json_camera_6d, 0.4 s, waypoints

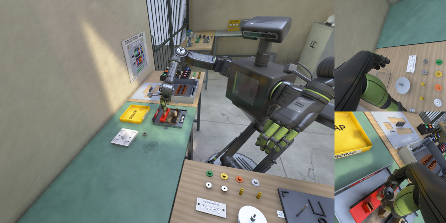R -20 -19 1082, 9 82 57, -21 -54 81, 23, tips 16 29 124, 23 66 125, 6 66 125, -10 40 63, -21 39 57. L 326 79 475, 9 81 58, 93 -27 25, 96, tips 15 12 123, 21 -106 124, 4 -106 125, -13 -107 122, -28 -104 102. Base. Camera 1537, -8 -81 -58
{"right": {"position": [-0.020, -0.019, 1.082], "rotation": [-0.974, 0.191, -0.126, -0.212, -0.544, 0.812], "gripper": 0.023, "thumb": [0.016, 0.029, 0.124], "index": [0.023, 0.066, 0.125], "middle": [0.006, 0.066, 0.125], "ring": [-0.010, 0.040, 0.063], "little": [-0.021, 0.039, 0.057]}, "left": {"position": [0.326, 0.079, 0.475], "rotation": [-0.360, -0.517, 0.776, 0.929, -0.275, 0.248], "gripper": 0.096, "thumb": [0.015, 0.012, 0.123], "index": [0.021, -0.106, 0.124], "middle": [0.004, -0.106, 0.125], "ring": [-0.013, -0.107, 0.122], "little": [-0.028, -0.104, 0.102]}, "base": [0.000, 0.000, 0.000]}

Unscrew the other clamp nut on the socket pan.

{"right": {"position": [-0.018, -0.020, 1.081], "rotation": [-0.501, 0.532, -0.683, -0.861, -0.224, 0.457], "gripper": 0.008, "thumb": [0.015, 0.044, 0.120], "index": [0.022, 0.058, 0.123], "middle": [0.006, 0.058, 0.122], "ring": [-0.010, 0.041, 0.058], "little": [-0.021, 0.040, 0.053]}, "left": {"position": [0.326, 0.078, 0.475], "rotation": [-0.360, -0.518, 0.776, 0.929, -0.275, 0.248], "gripper": 0.096, "thumb": [0.015, 0.012, 0.123], "index": [0.021, -0.106, 0.124], "middle": [0.004, -0.106, 0.125], "ring": [-0.013, -0.107, 0.122], "little": [-0.028, -0.104, 0.102]}, "base": [0.000, 0.000, 0.000]}
